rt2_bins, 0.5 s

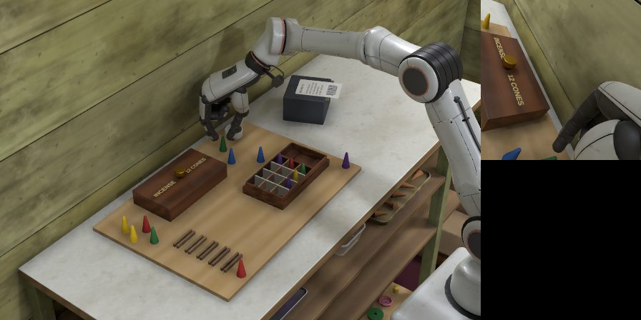R 763 77 62, 3 4 -100, 70 71 5, 6, tips 21 47 177, 23 86 178, 8 62 106, -14 57 93, -30 55 85. Camera -393 1241 1182, 55 -59 -59, -74 -68 -2

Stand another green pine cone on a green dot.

0 128 128 126 128 128 128 255 128 132 128 128 125 128 128 128 128 128 128 128 128 128 128
